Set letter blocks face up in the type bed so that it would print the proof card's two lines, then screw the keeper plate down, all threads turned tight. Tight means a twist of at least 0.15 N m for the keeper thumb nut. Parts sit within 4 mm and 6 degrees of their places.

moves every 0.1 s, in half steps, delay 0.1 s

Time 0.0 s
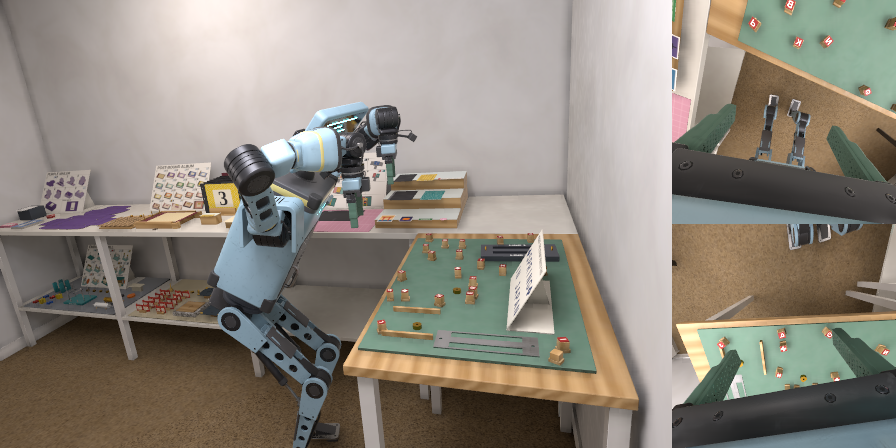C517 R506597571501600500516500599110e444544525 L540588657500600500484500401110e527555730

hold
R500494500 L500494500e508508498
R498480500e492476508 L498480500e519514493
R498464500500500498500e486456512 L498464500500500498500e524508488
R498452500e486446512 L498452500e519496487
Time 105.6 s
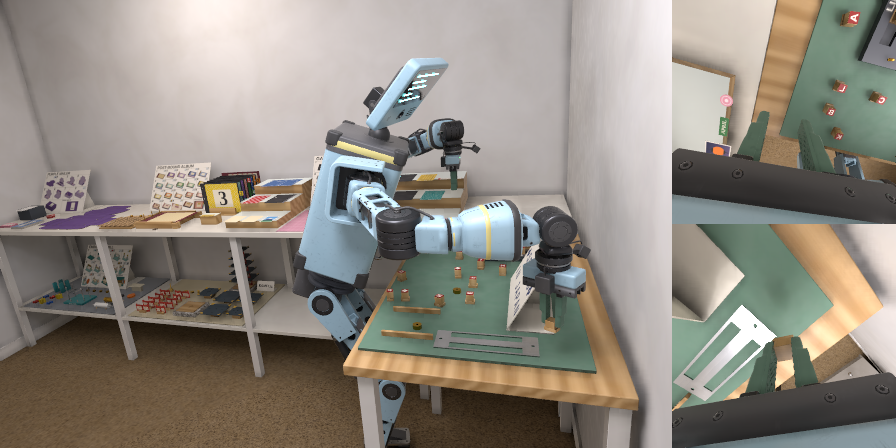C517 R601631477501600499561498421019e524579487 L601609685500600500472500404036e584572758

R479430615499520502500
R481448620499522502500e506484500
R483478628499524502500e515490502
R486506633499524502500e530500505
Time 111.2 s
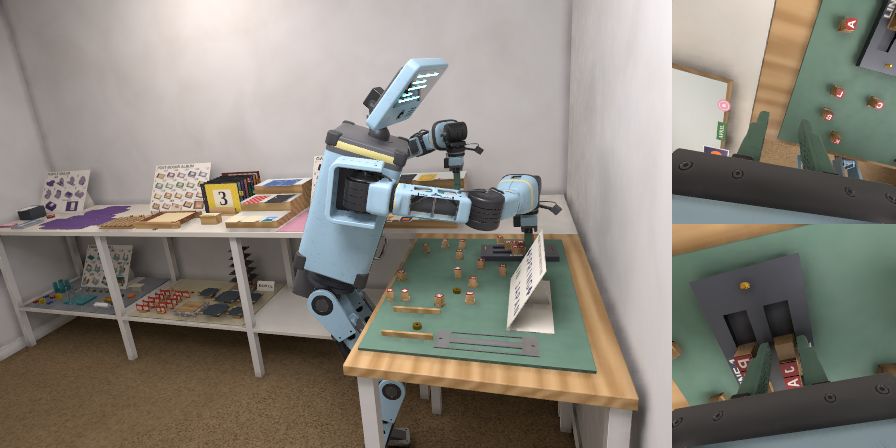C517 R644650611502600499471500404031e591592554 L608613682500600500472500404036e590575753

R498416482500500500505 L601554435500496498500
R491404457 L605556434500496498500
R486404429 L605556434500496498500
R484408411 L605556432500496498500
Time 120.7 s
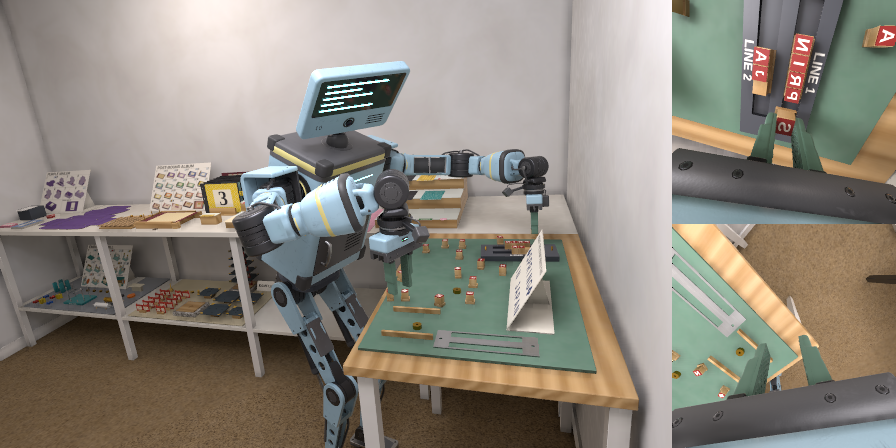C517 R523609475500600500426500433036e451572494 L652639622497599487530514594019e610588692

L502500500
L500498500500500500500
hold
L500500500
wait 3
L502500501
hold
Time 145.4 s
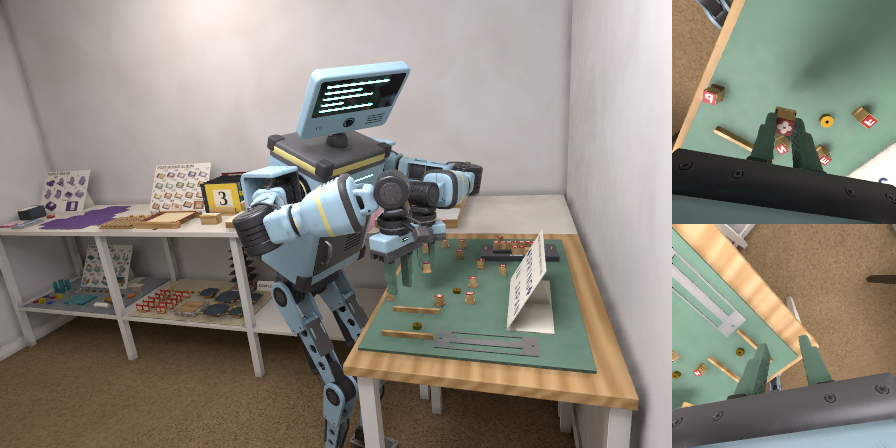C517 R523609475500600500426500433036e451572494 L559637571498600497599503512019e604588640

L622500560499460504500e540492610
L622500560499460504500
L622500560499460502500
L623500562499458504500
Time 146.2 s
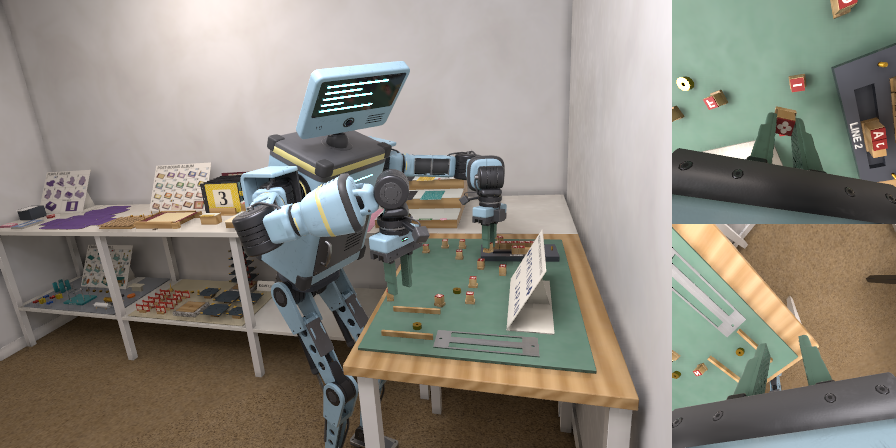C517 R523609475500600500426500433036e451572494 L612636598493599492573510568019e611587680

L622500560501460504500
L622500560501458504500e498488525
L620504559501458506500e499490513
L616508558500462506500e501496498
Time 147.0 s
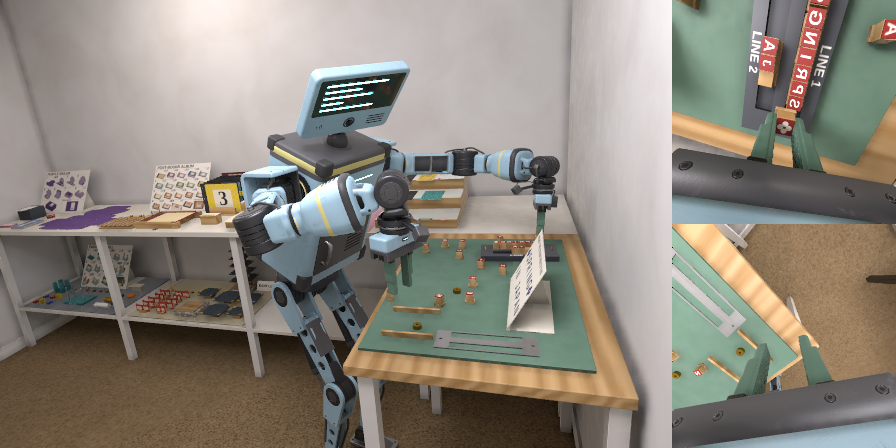C517 R523609475500600500426500433036e451572494 L657639621489599488528514595019e611585684

L504500499
hold
hold
L498510499
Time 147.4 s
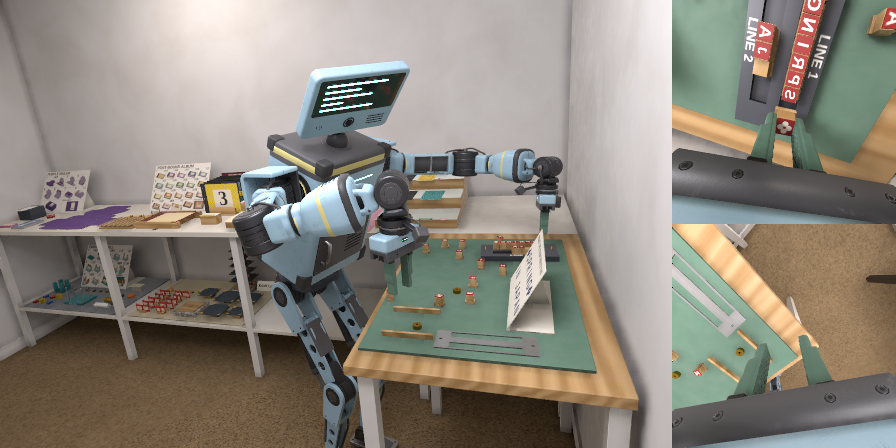C517 R523609475500600500426500433036e451572494 L658640621489599488527514595019e611585683

L498520499
L498528499
L498530499
L492526502
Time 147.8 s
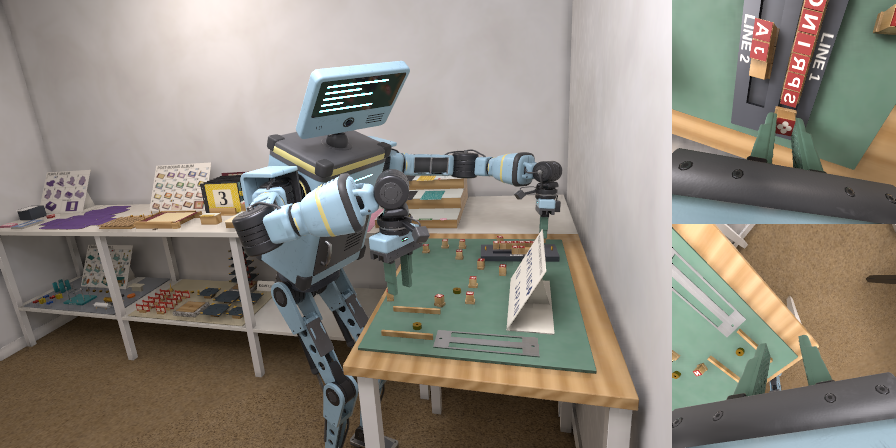C517 R523609475500600500426500433036e451572494 L658645620489599488528514595019e611588683

L488514503
L491510504
L498512500
L504510499
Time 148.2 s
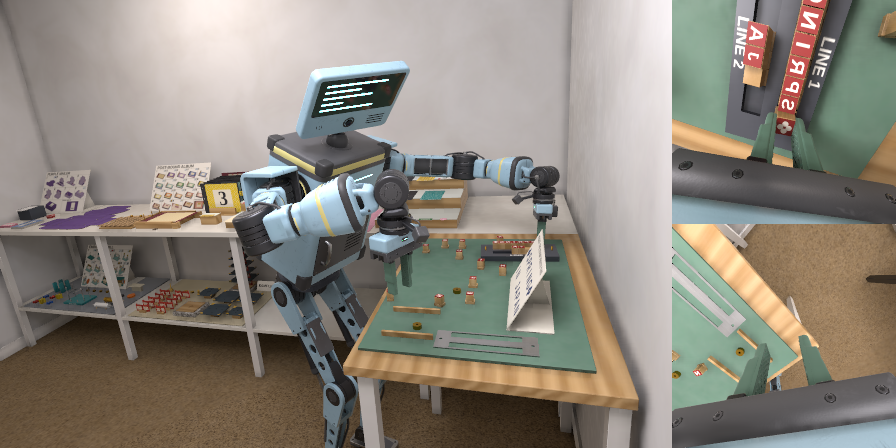C517 R523609475500600500426500433036e451572494 L656648621490599488527514595019e611589685

L506504499
L504500501500500498500
L501502504500500494500
L499504504507500488500
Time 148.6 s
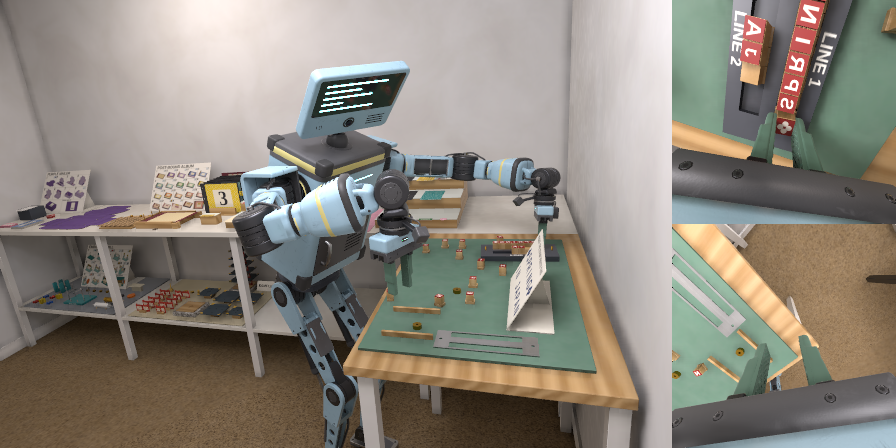C517 R523609475500600500426500433036e451572494 L657649621491599488528514595019e611589685

L496508501516500483500
L496510501517498485500
L496510501512498491500
L499506502
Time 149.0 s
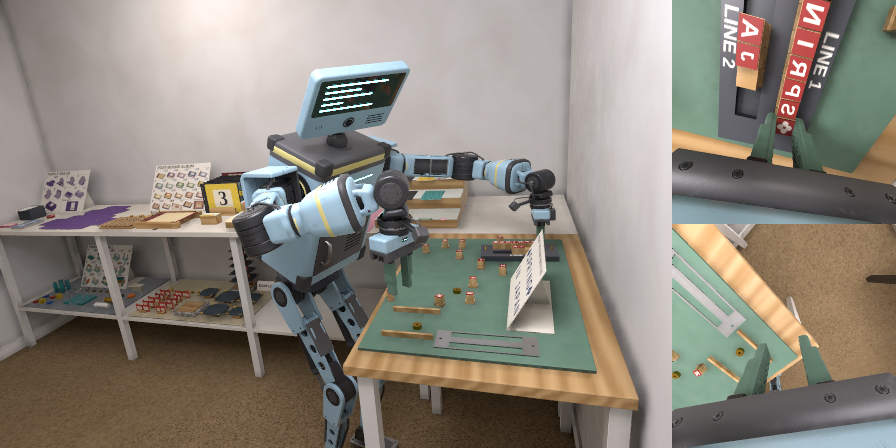C517 R523609475500600500426500433036e451572494 L656650621502600498528501596019e611589684

L499504502502500500500
hold
hold
L500504502500500500512
hold
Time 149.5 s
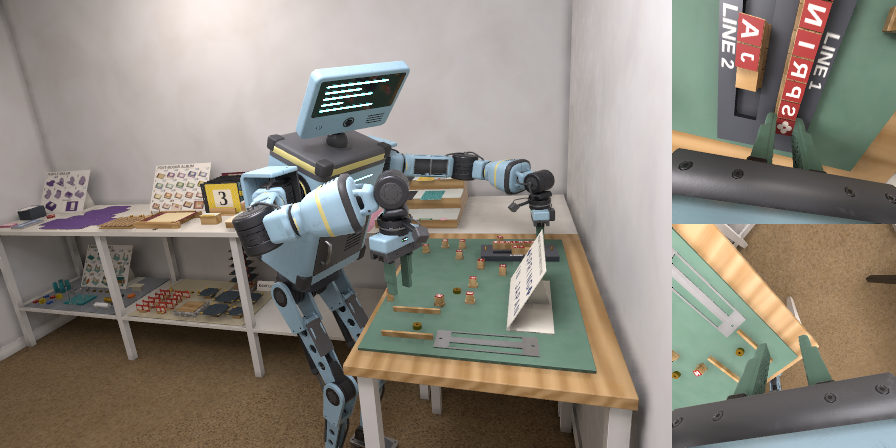C517 R523609475500600500426500433036e451572494 L656650621502600499528500596019e611589685

hold
hold
hold
L498498500
L498478500
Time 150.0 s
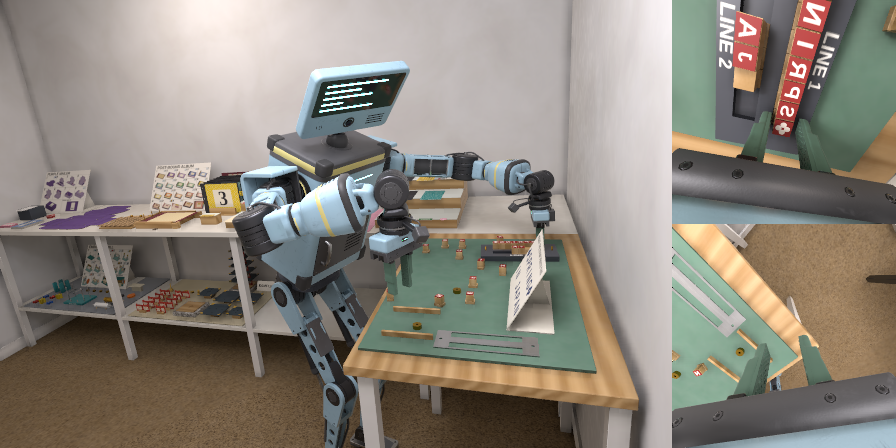C517 R523609475500600500426500433036e451572494 L656651621502600499528500596031e611589685

L498444500
L477432489500500500505
L437444472502498501500
L405464458502496501500
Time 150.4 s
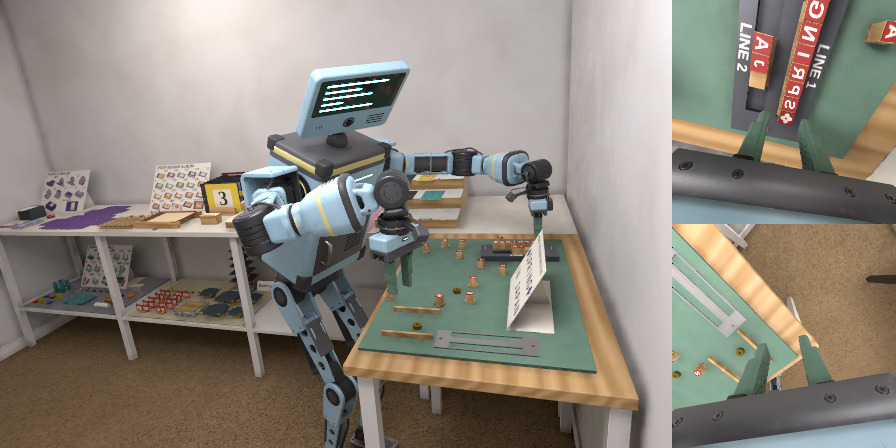C517 R523609475500600500426500433036e451572494 L650638618502600499527500596036e611585686

L388484450500496502500e501494498
L384498449500496502500
L382502447500494502500
L381502445500494502500
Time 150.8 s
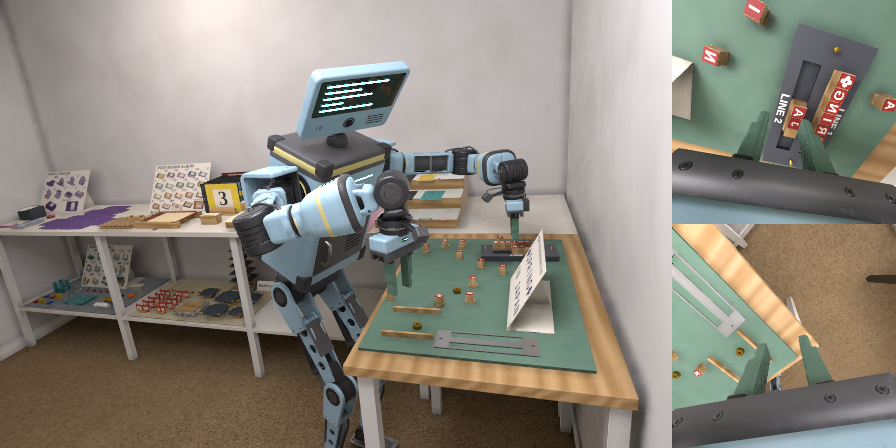C517 R523609475500600500426500433036e451572494 L625636607502600500524500597036e611585684

L382502447500494502500
L382502447
L382502447500496502500
L382500447500494502500e496506427
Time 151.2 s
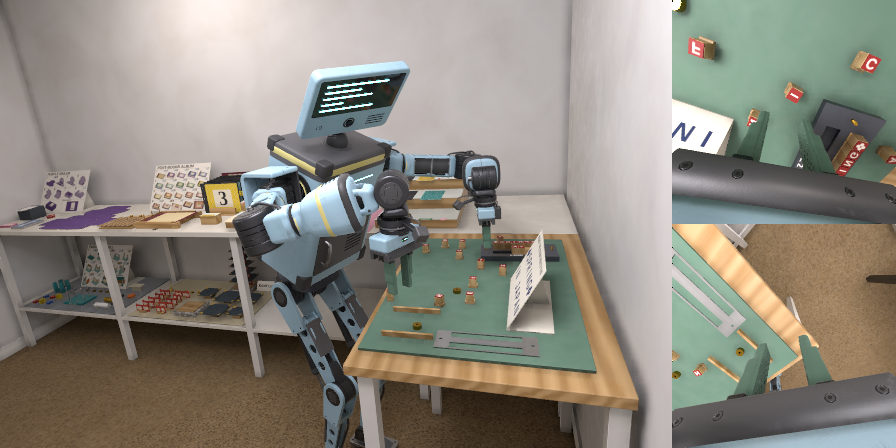C517 R523609475500600500426500433036e451572494 L599636596502600500520500598036e612587671

L384500449500494502500e492504419
L384500447499496502500e486506413
L382502447500496502500
L384498449500494502500
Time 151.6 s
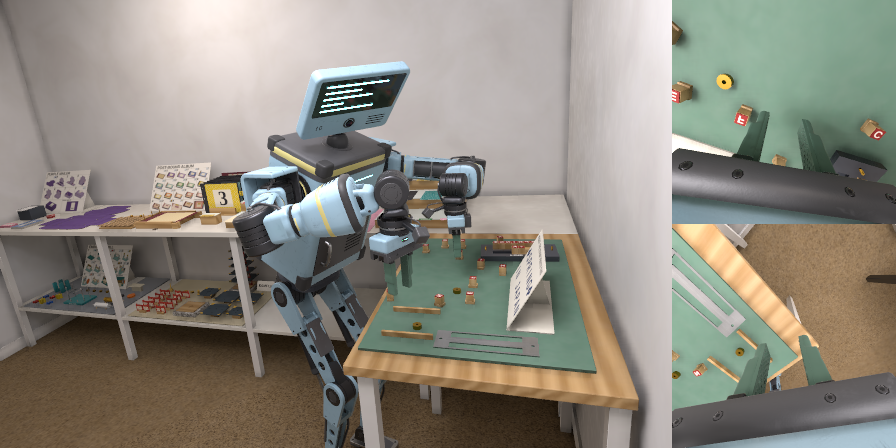C517 R523609475500600500426500433036e451573494 L573637584501600500516500599036e608589652

L382500447
L384502449500496502500
L384502449500494500500
L384506449500494500500
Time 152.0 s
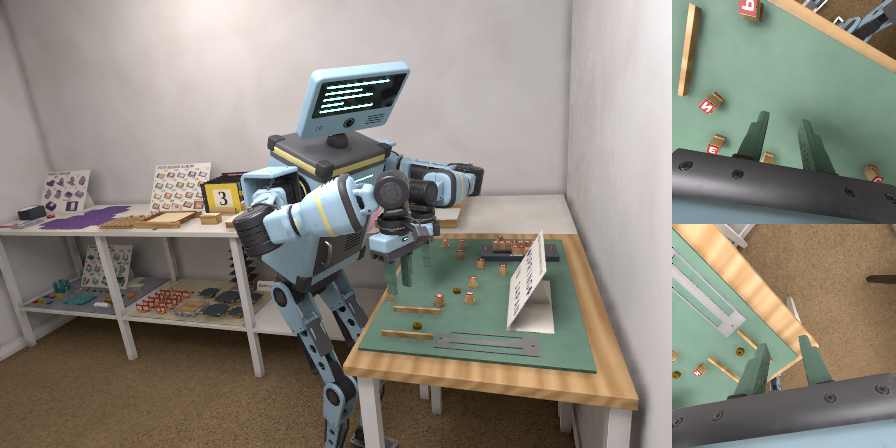C517 R523609475500600500426500433036e451573494 L547637573501600500512500599036e598591630

L384514449499496502500
L400518455499496502500
L423520466
L451514479500498500500
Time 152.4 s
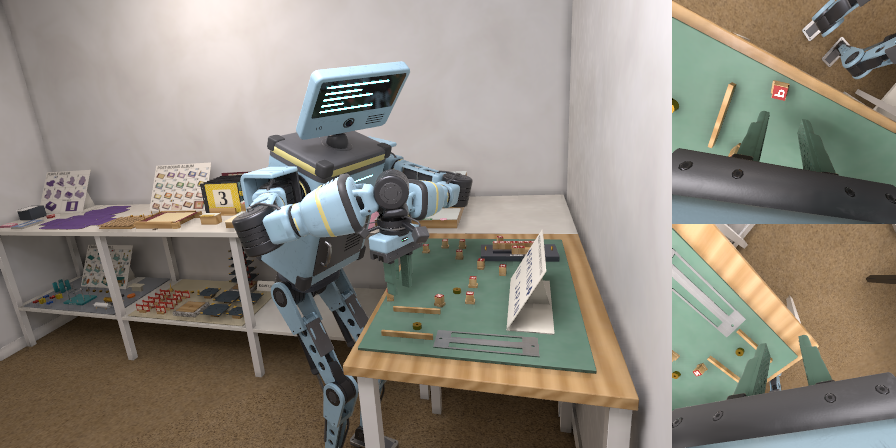C517 R523609475500600500426500433036e451573494 L525640563500600500509500600036e583593613

L482506492
L498502499
hold
hold
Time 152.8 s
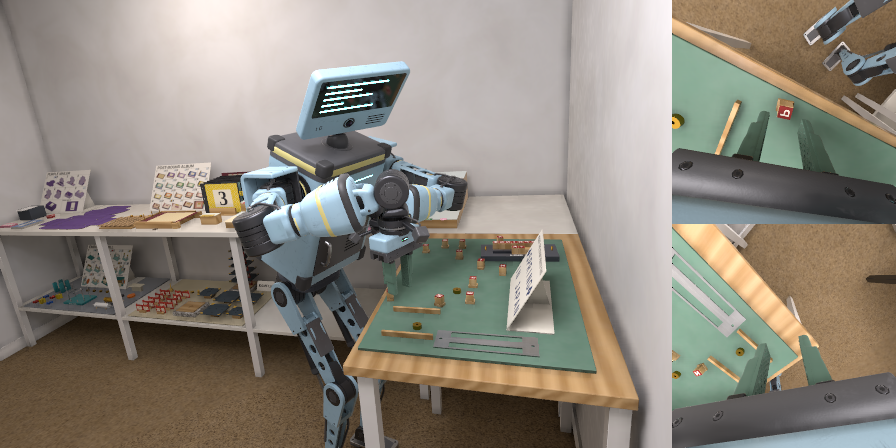C517 R523609475500600500426500433036e451573494 L523641562500600500509500600036e581594612

L500526502
L500552502
L500558502
L500548502
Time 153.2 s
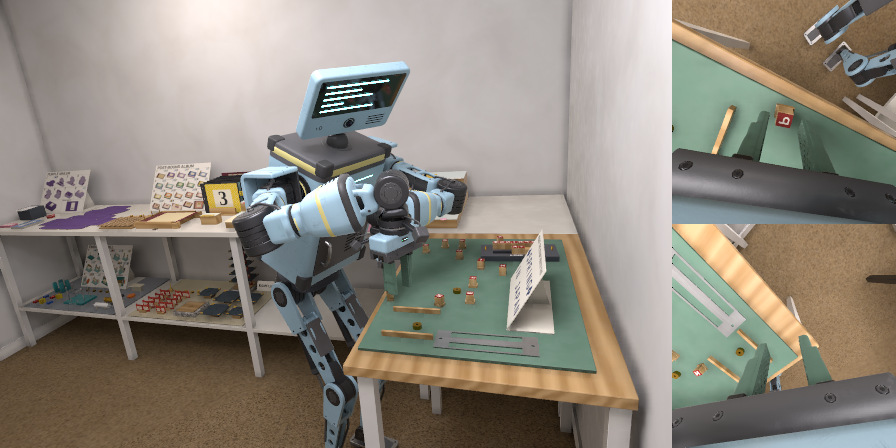C517 R523609475500600500426500433036e451573494 L523650563500600500509500600036e581598613

L500528500
hold
hold
L500500500500500500464
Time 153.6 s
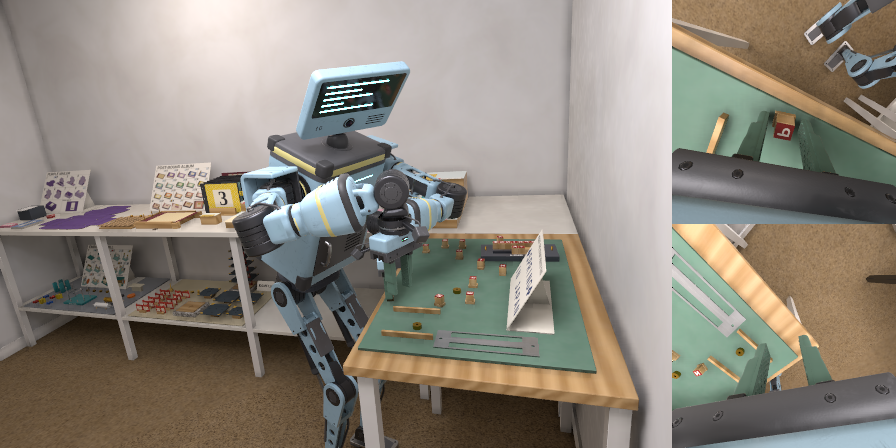C517 R523609475500600500426500433036e451573494 L523653563500600500509500600036e580600613

hold
hold
hold
hold
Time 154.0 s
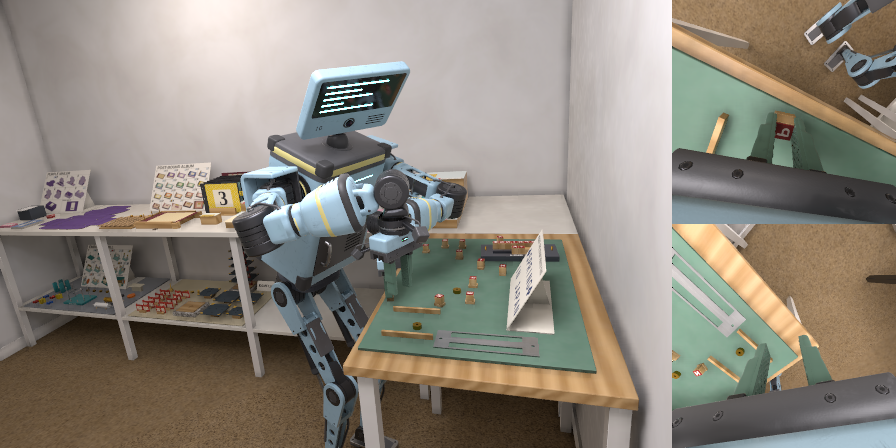C517 R523609475500600500426500433036e451573494 L523653563500600500509500600019e580600613

hold
L500462500
L507426502
L533420518498502500500
L565436537498504500500
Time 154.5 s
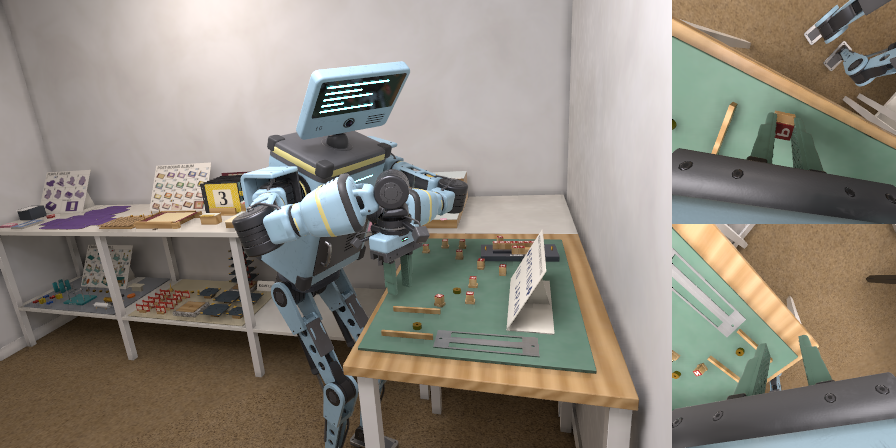C517 R523609475500600500426500433036e451573494 L526641564500600499509501600019e584594614

L593464549496506501500
L609488557496506501500
L617500561496506501500e575492611
L617502561498506500500
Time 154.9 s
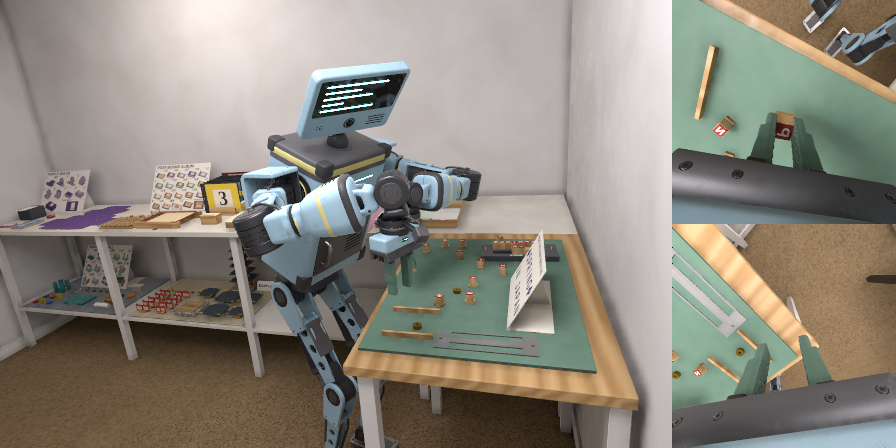C517 R523609475500600500426500433036e451573494 L549636576499600496514504599019e601591635

L614500560498506500500
L614500560496506499500
L616500559496506499500
L617500561496506499500
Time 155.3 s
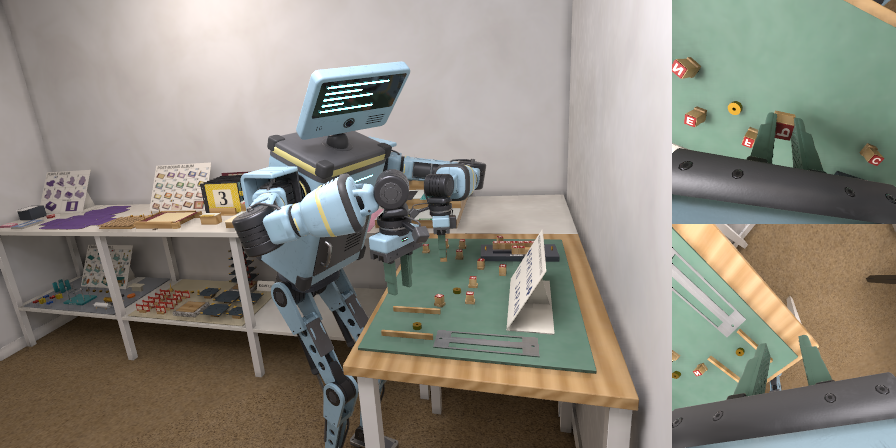C517 R523609475500600500426500433036e451573494 L574636589499600493519507598019e610590661

L615500562496506499500
L614500560496506499500e502484605
L616500559496506499500e495482596
L618500559496506499500e490486585
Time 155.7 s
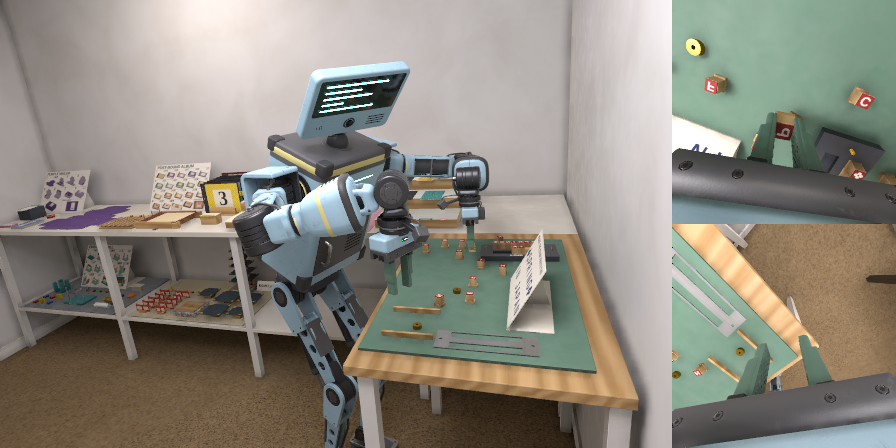C517 R523609475500600500426500433036e451572494 L600636603499599490523510597019e611587685

L617506561496506499500e487492573
L609510557496506499500e488494559
L588516546
L560516532498502499500
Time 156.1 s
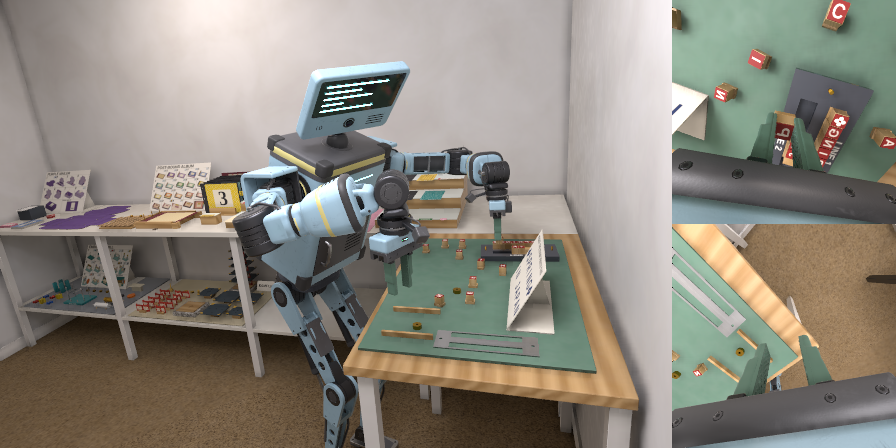C517 R523609475500600500426500433036e451573494 L623639615498599487527513595019e609586698

L533510516
L514504507
hold
hold
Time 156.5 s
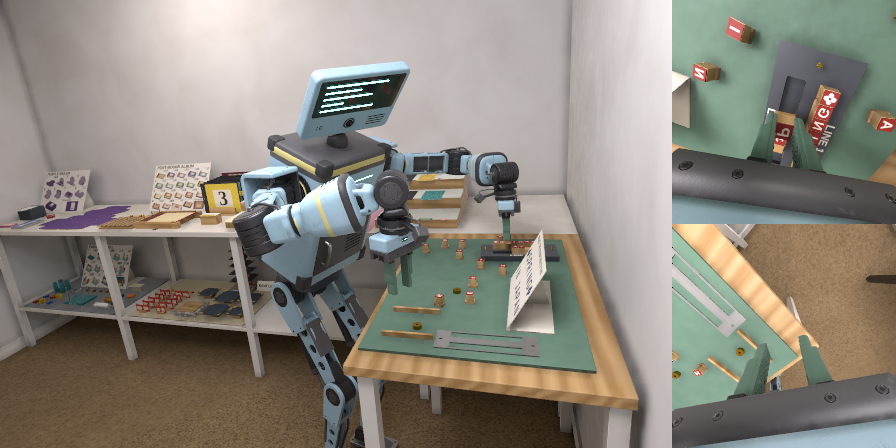C517 R523609475500600500426500433036e451573494 L627640617498599486527514595019e608586699

hold
L500508500
L500518500
L500528500
L500532500
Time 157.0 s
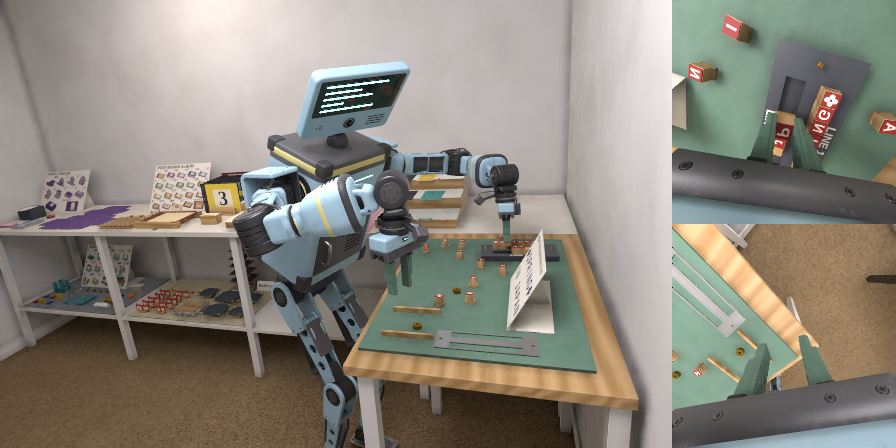C517 R523609475500600500426500433036e451573494 L627643617498599486527514595019e608587699

L500530502
L500524502
L501514504
L501506506
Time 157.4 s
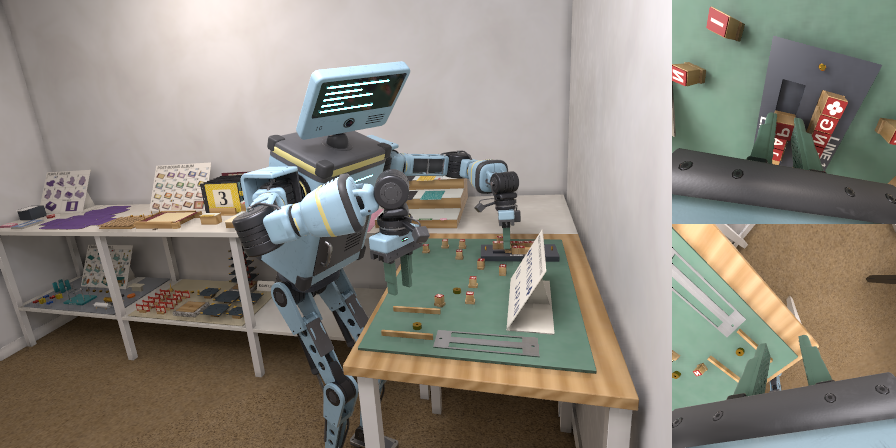C517 R523609475500600500426500433036e451573494 L627649618498599486527514595019e608589699

L504504501510502498500
L506508499519500495500
L506510499519498495500
L504510499514500497500
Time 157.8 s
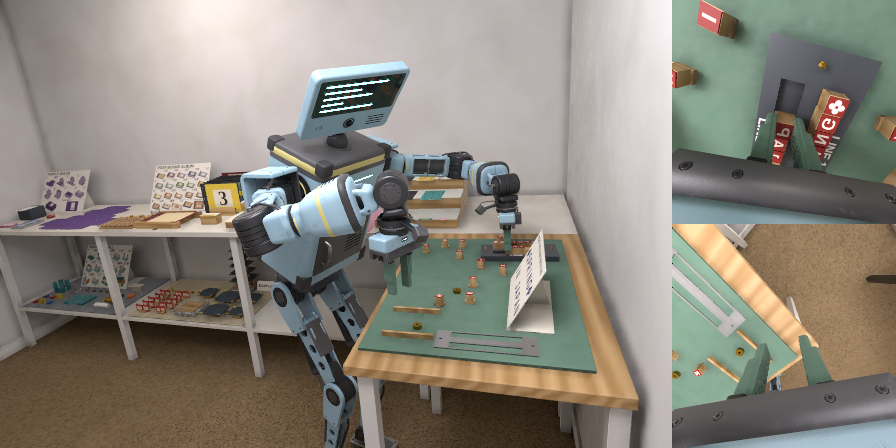C517 R523609475500600500426500433036e451573494 L628650617501600496528504596019e609590694

L502506501508500498500
hold
hold
L500502502500500500512
hold
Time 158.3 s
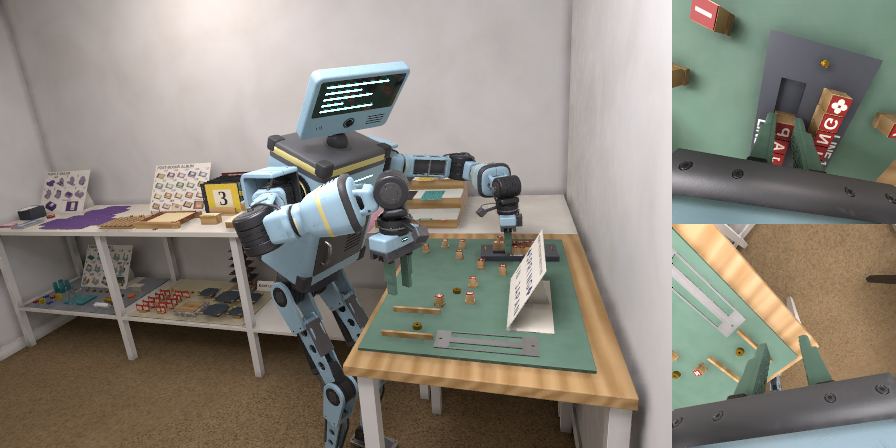C517 R523609475500600500426500433036e451573494 L628650617501600499528500596019e609590692

hold
hold
hold
L500498500
L500490500
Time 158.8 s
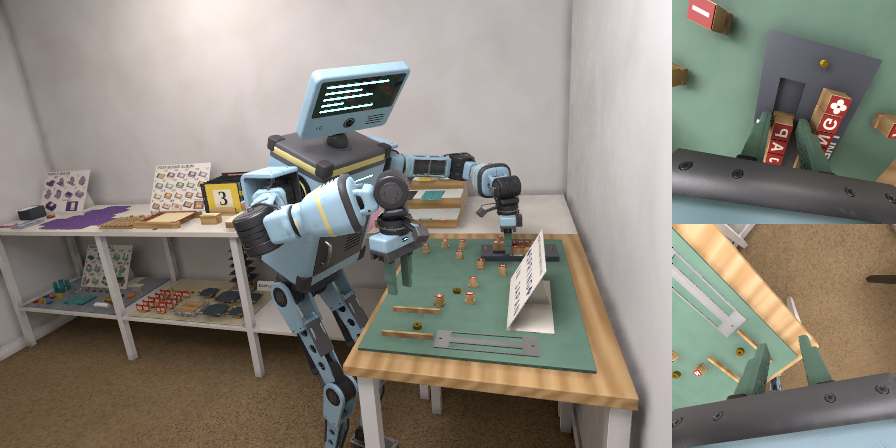C517 R523609475500600500426500433036e451573494 L628651618501600499528500596031e609590693

L500462500
L500434508500500500505
L505436546500494500500
L512456588500490502500
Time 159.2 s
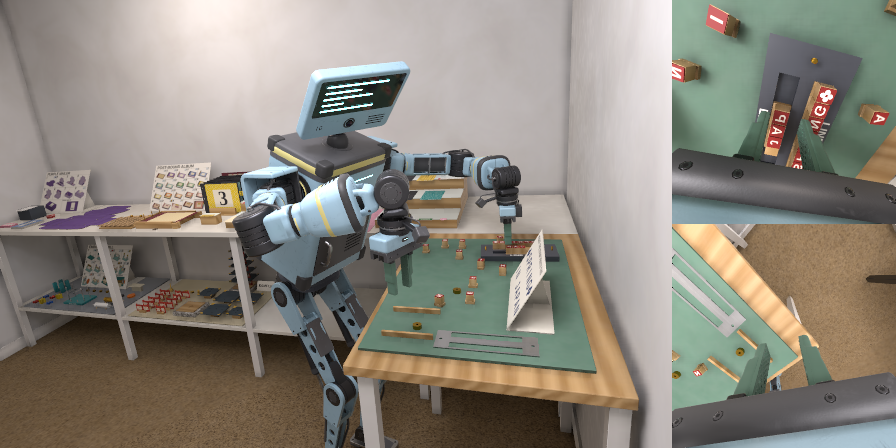C517 R523609475500600500426500433036e451573494 L629640621502600499526500596036e609586697

L516486612500486502500
L517510615500486502500e461480592
L514520596500488502500
L509518570500492502500
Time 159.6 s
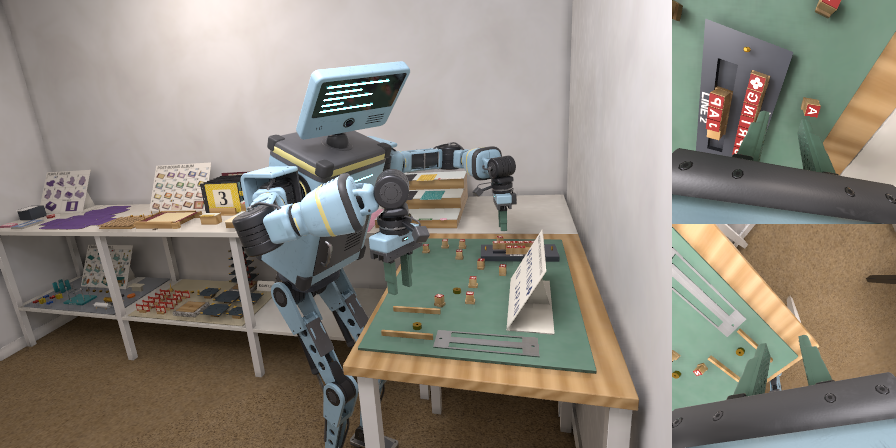C517 R523609476500600500426500433036e451572494 L632639645501600499517501599036e601582716

L505512536
hold
hold
L500500500
L500504502
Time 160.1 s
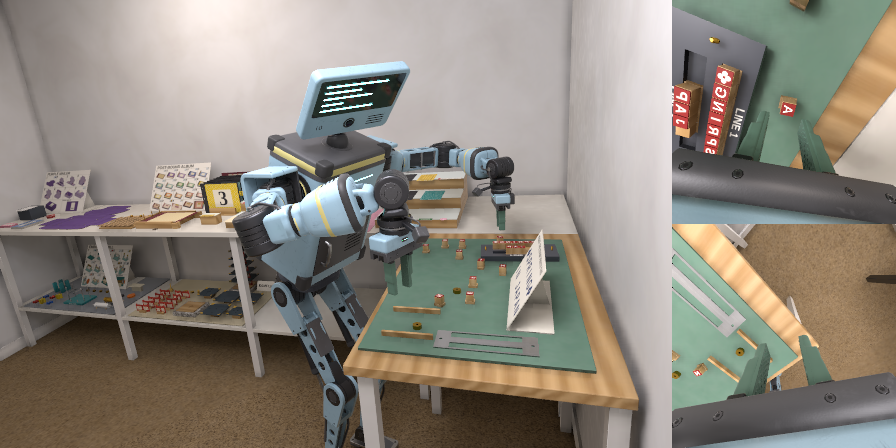C517 R523609475500600500426500433036e451572494 L633641649500600500515500599036e599582719

L497526505500498500500
L494548508
L493554506500498500500
L497548503
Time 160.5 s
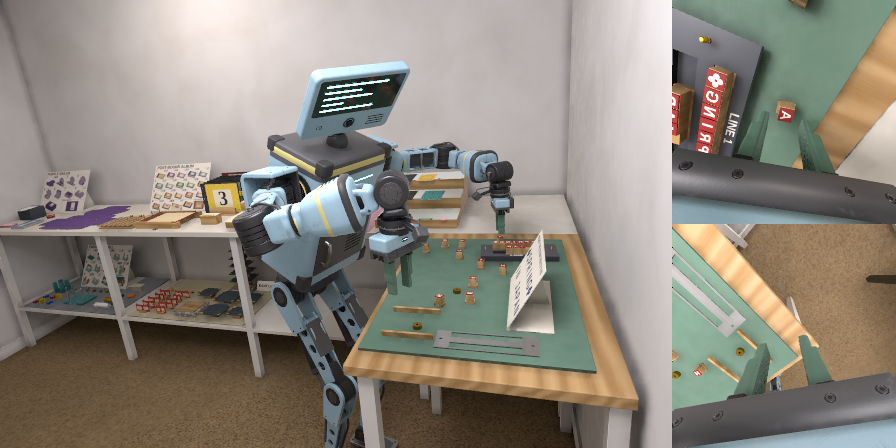C517 R523609475500600500426500433036e451572494 L632648651500600500514500599036e599583720

L500528500
hold
L500500500
L500500500500500500464
hold
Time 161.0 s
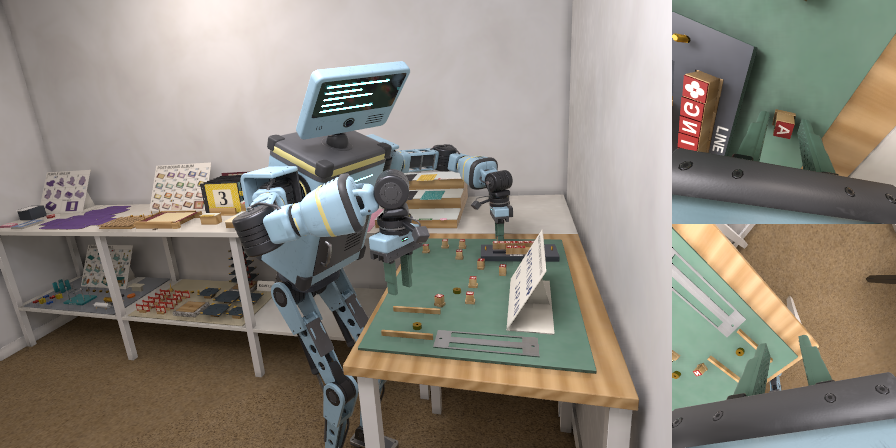C517 R523609475500600500426500433036e451572494 L632653651500600500514500599036e599584719

hold
hold
hold
hold
L500462500
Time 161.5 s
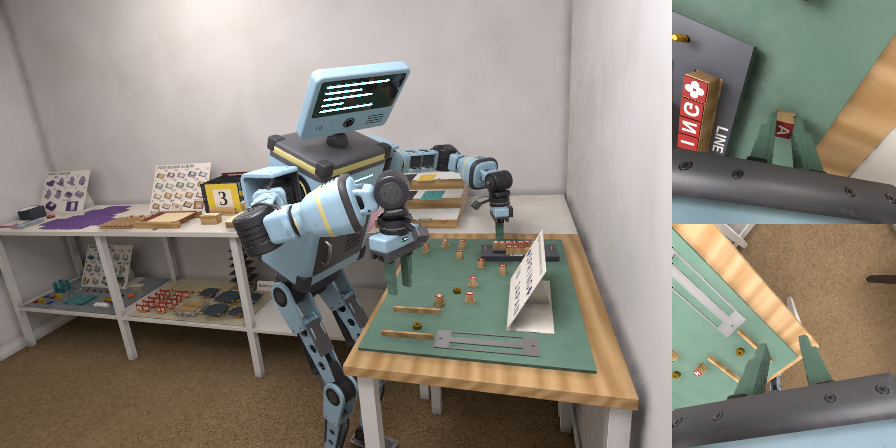C517 R523609475500600500426500433036e451572494 L632653651500600500514500599019e599584719

L498426492
L488420460496506501500
L477438423492512502500
L469470394488514501500e532504440
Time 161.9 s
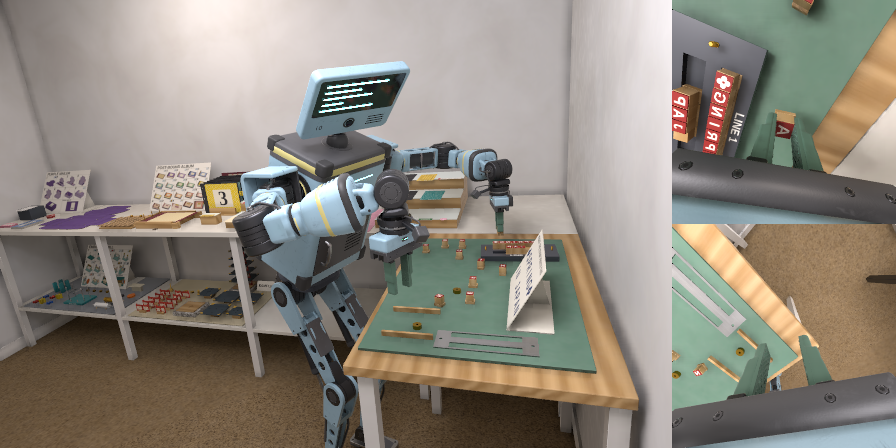C517 R523609476500600500426500433036e451572494 L630639645500600497517503599019e601582716

L466498381486514501500e534510430
L471512400486512501500
L480514431490510501500
L489510464
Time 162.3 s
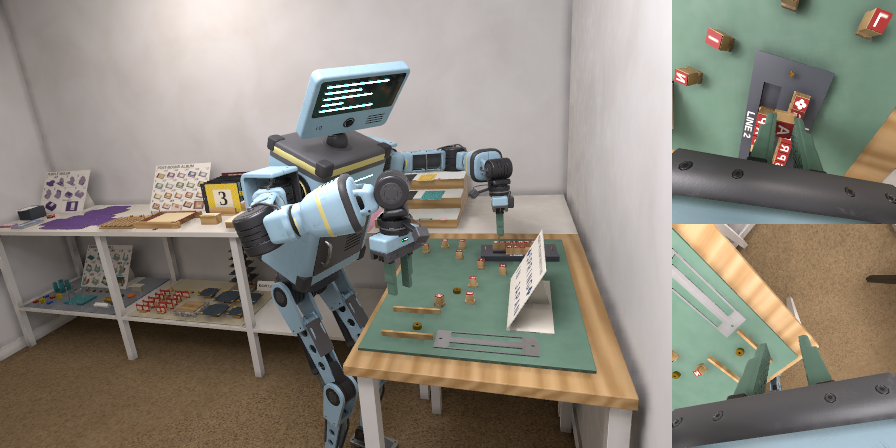C517 R523609475500600500426500433036e451572494 L624639622498599488526512596019e607585703

L496506484
L499502496498500500500
L500500500
hold
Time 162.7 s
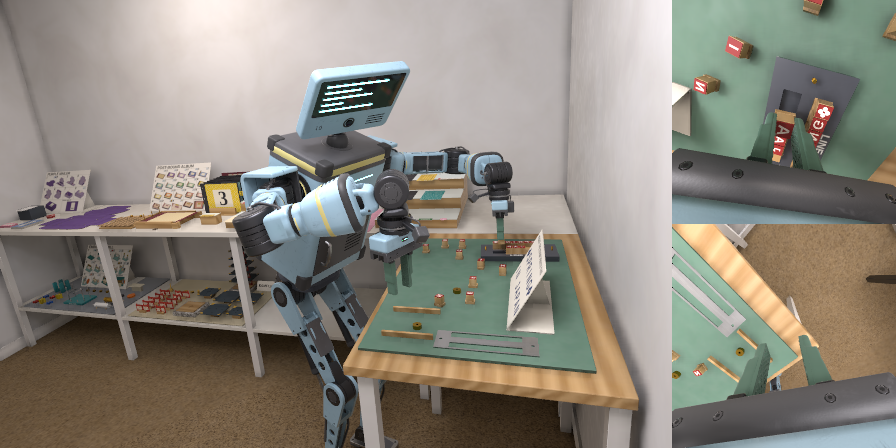C517 R523609475500600500426500433036e451572494 L623640619498599487528514595019e607586702

hold
L500510500
L502520500500500498500
L502528500
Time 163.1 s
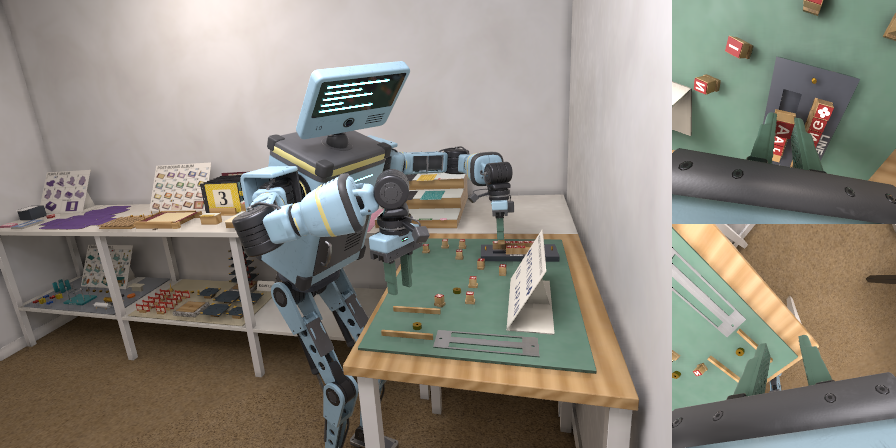C517 R523609475500600500426500433036e451572494 L623641619498599486528514595019e607586702

L500532500
L500530500
L500524502
L501514504
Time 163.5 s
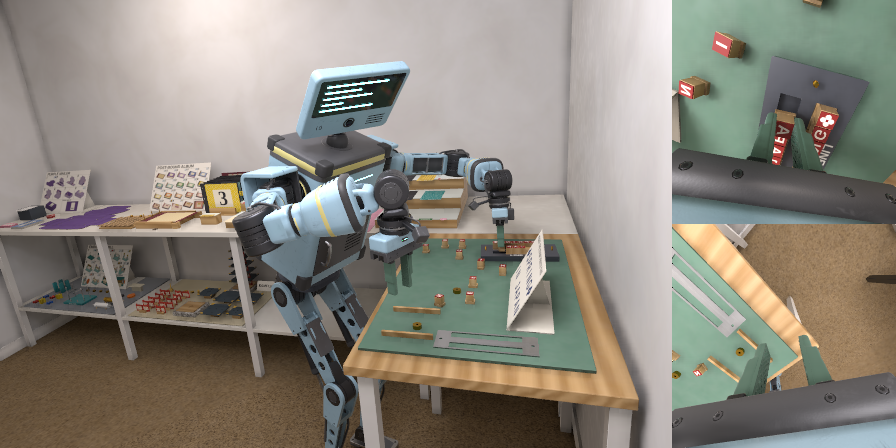C517 R523609475500600500426500433036e451572494 L623647619499599486528514595019e607589702

L501506506
L502504501510500498500
L506508499519500495500
L506510499519500495500
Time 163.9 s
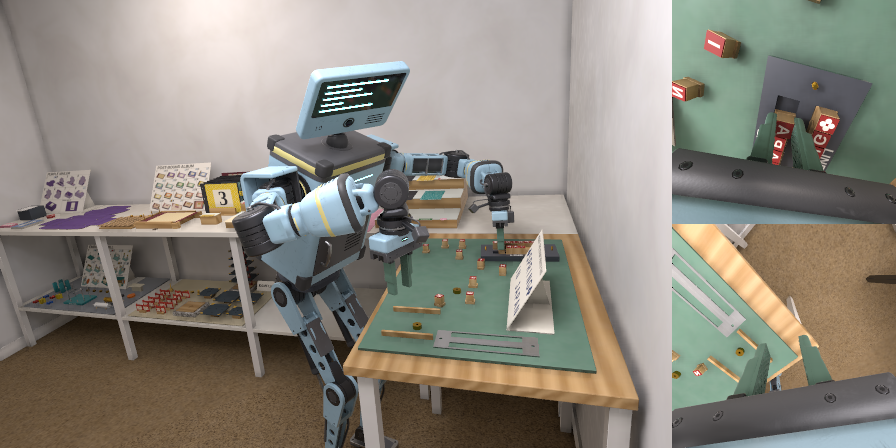C517 R523609475500600500426500433036e451572494 L623649619500600491528509596019e608589698

L504508499514500497500
L500506502507500496500
L500504502
hold
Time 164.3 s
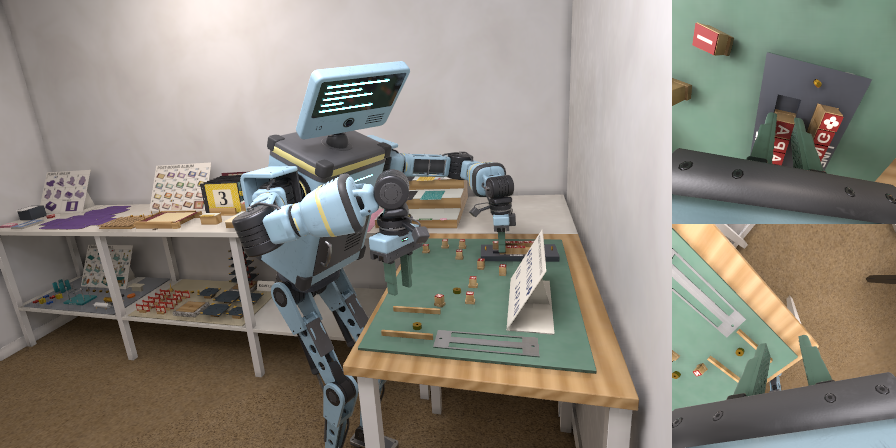C517 R523609475500600500426500433036e451572494 L624650619503600499528500596019e609589695

hold
L500504502502500501512
hold
L500504502500500500500
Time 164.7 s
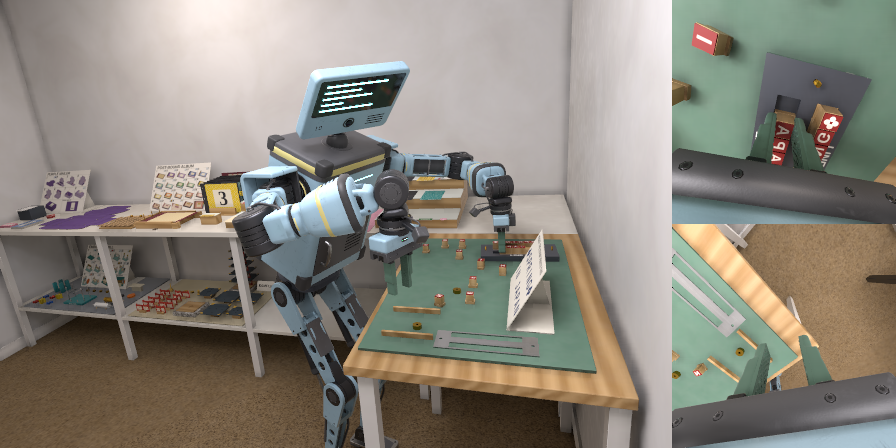C517 R523609475500600500426500433036e451572494 L624651619502600500528500596031e609590695

hold
L500498500
L500496498
L500474498
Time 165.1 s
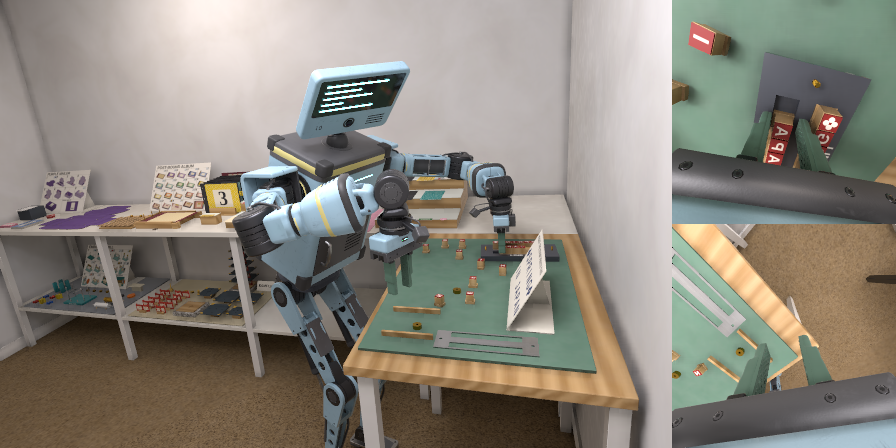C517 R523609475500600500426500433036e451572494 L624650619502600499528500596031e609590695

L497438497500502500500
L478428477500520500505e508470483
L444448440502550500500
L418472411502570501500
